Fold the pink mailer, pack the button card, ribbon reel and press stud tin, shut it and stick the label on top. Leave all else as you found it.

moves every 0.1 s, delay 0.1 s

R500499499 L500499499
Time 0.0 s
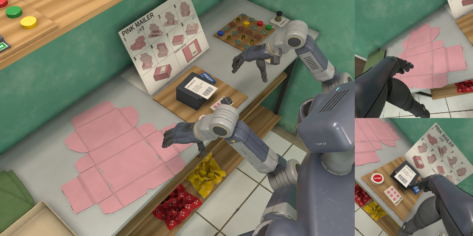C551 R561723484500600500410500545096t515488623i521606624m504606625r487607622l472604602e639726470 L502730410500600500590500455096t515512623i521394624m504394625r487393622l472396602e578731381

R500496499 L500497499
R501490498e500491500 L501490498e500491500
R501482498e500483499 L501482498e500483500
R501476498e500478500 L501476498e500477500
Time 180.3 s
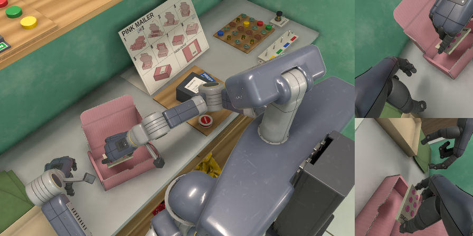C551 R445746411478588541412500453060t515496625i516596626m506545562r490543556l478542551e526726459 L413740384499600509518509402068t515495624i524412625m506412625r490460566l479460559e453730299

R494531512500499501500
R494538513
R496538512499500501500
R498538508e514515499
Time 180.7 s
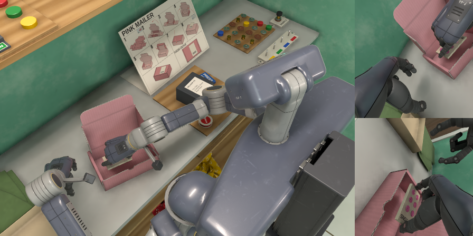C551 R442757415477588541412499453060t515496625i516596626m506545562r490543556l478542551e531731459 L413740384499600509517509402068t515495624i524412625m506412625r490460566l479460559e453730299

R499536504e511513498
R500527502t502517502i500484502e508510497
R501515501
R501505500
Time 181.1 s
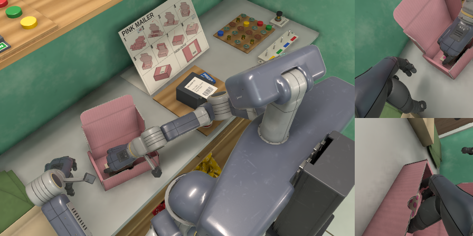C551 R441773417477588541412499453060t515496625i516596626m506545562r490543556l478542551e535737458 L413740384499600509517509402068t515495624i524412625m506412625r490460566l479460559e453730299

R502501500
hold
hold
hold
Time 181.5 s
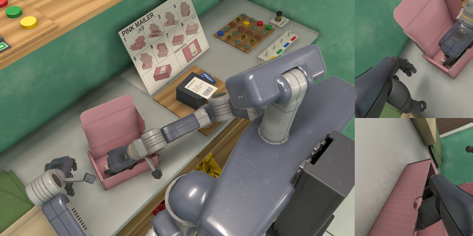C551 R441774417477588541412499453060t514496625i515596626m506545562r490543556l478542551e536738458 L413740384499600509518509402068t515495624i524412625m506412625r490460566l479460559e454730299

hold
hold
L502499501
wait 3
Rt501508501i500492501
Rt501500500i500499500
Rt500499500i500501500
Rt500498500i500503500
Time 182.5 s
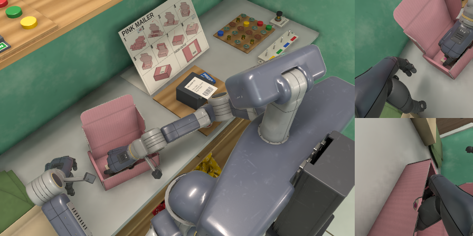C551 R441774417477588541412499453062t514494624i515597626m506545562r490543556l478542551e536738458 L413740384499600509517509402068t515495624i524412625m506412625r490460566l479460559e453730299

Rt500497500i500503500
Rt501495499i501504499m500499503r500499502l500499501
Rt501495498i500506498m500499506r500496504l500500503
Rt501496499r500499505l500499504
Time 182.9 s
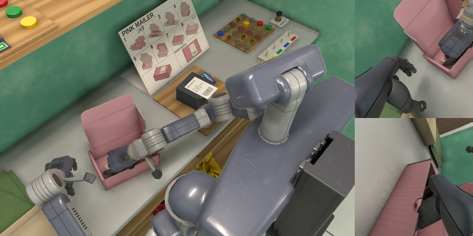C551 R441774417477588541412499453068t514490624i515602625m506544564r490543557l478541552e536738458 L413740384499600509517509402068t515495624i524412625m506412625r490460566l479460559e453730299

Rm500500506r500499503l501497504
Rt501500500m500500506r500501504l501498505
hold
Rm500500503r500501503
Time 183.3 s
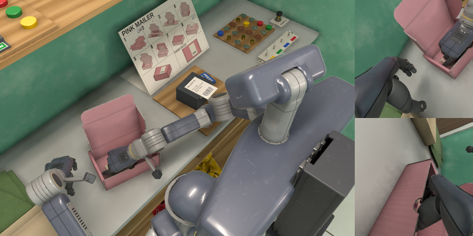C551 R441774417477588541412499453071t515488623i515603624m506544572r490541562l479539557e536738458 L413740384499600509517509402068t515495624i524412625m506412625r490460566l479460559e453730299

Rr500500502l500500502
hold
Rr500499501
Rr500499501
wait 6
R501498500
R501497500
R501490500
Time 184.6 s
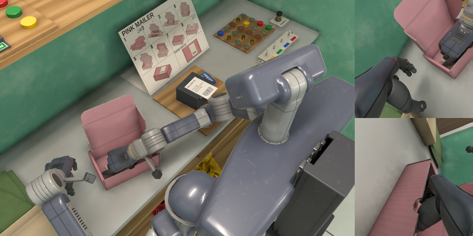C551 R441774417477588541412499453070t515488623i515603624m506544574r490540566l478539560e536738458 L413740384499600509517509402068t515495624i524412625m506412625r490460566l479460559e453730299

R501479500
R503466497
R507456491
R516454489e489482506
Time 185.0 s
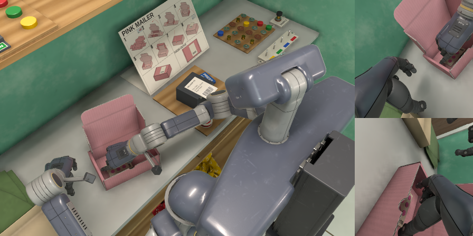C551 R441765417477588541412499453070t515488623i515603624m506544574r490540566l478539560e534735459 L413740384499600509517509402068t515495624i524412625m506412625r490460566l479460559e453730299

R528459491498501499500e496487509
R540469498496502498500e508497511
R548481505496502498500e520505513
R551489512495503498500
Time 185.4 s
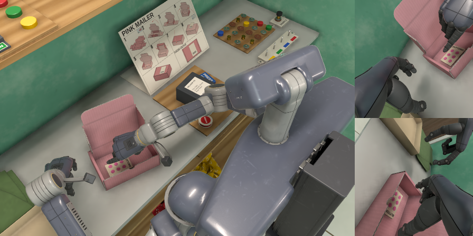C551 R453748413478590538411498454070t515488623i515604624m506544574r490540566l478539560e533730462 L413740384499600509518509402068t515495624i524412625m506412625r490460566l479460559e453730299

R551492518495503497500
R549493522495503497500
R547494525495503497500
R546496529495503497500e548511510
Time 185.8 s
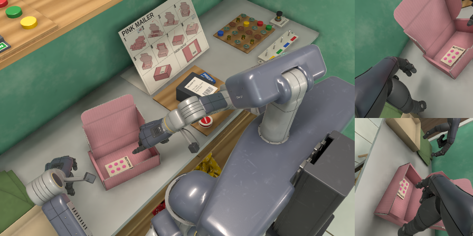C551 R474744420482593532410497457070t515488623i515604624m506544574r490540566l478539560e548736468 L413740384499600509517509402068t515495624i524412625m506412625r490460566l479460559e453730299

R544498533494503497500
R541500537493503496500
R537502540492504496500
R535503542492504496500
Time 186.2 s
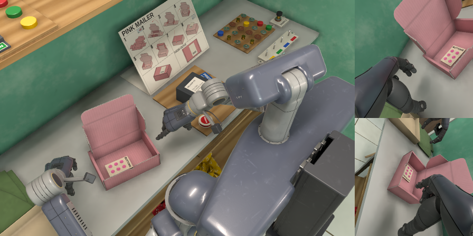C551 R493743434487596524408497462070t515488623i515604624m506544574r490540566l478539560e571742470 L413740384499600509517509402068t515495624i524412625m506412625r490460566l479460559e454730299

R534504543492505496500
R533504543491505496500
R533504542491504496500e531501489
R534504543492504496500
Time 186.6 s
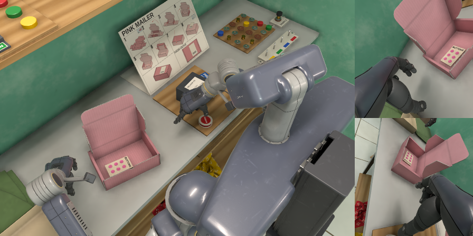C551 R508744453494599512405498468070t515488623i515604624m506544574r490540566l478539560e590747463 L413740384499600509517509402068t515495624i524412625m506412625r490460566l479460559e453730299

R534504543492505496500
R526503532494504496500
R512501515497501498500
hold
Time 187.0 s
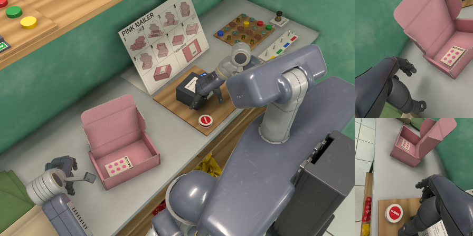C551 R522746470499600500403500474070t515488623i515604624m506544574r490540566l478539560e600746460 L413740385499600509517509402068t515495624i524412625m506412625r490460566l479460559e453730299

L500499499
hold
hold
hold
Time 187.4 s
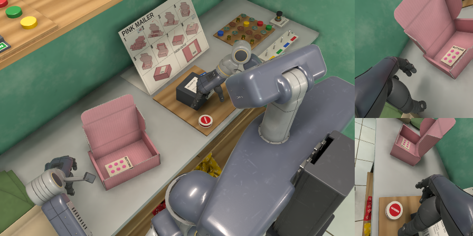C551 R523746471500600500403500474070t515488623i515604624m506544574r490540566l478539560e600746460 L413740384499600509517509402068t515495624i524412625m506412625r490460566l479460559e453730299

R500500499
hold
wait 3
Ri501502499m500500501
Ri502502499m499500509
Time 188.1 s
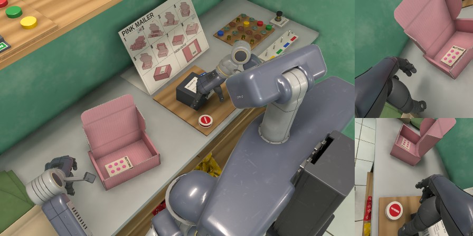C551 R522746471500600500403500474070t515488623i515604624m506544574r490540566l478539560e600746460 L413740384499600509517509402068t515495624i524412625m506412625r490460566l479460559e453730299

Ri505503499m498507529
Ri507504499m499534546
Ri506504499m500555540
Ri504504499m500550521
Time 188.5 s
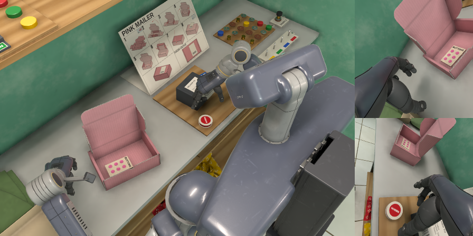C551 R522746471500600500403500474078t515488623i521602625m504561614r490540566l478539560e600746460 L413740384499600509517509402068t515495624i524412625m506412625r490460566l479460559e453730299

Rm502532504
Rm501514499
hold
R501501499t500506502i500497501m501497500
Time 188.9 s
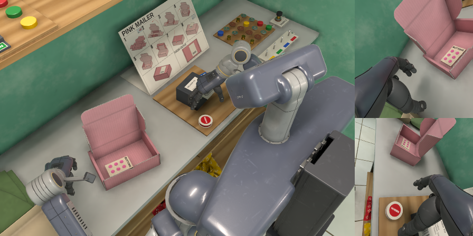C551 R522746471500600500403500474096t515488623i524606624m506605625r490540566l478539560e600746460 L413740384499600509517509402068t515495624i524412625m506412625r490460566l479460559e453730299

R501518499t500516501i500489501m500487500
R501540499i500489501
R501552499i500489500m500490500e501524461
R500552500t500505500i500497500l501500499
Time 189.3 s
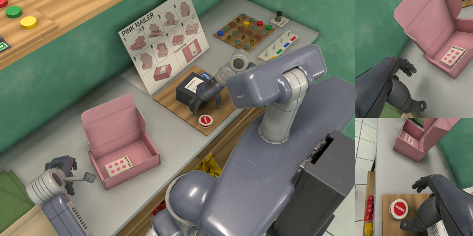C551 R522758470500600500403500474076t516503624i524595626m506593625r490540566l478539560e600751453 L413740384499600509517509402068t515495624i524412625m506412625r490460566l479460559e453730299

R500534500501499500500t499500500i500496500l501500500
R501512499m500499500
hold
hold
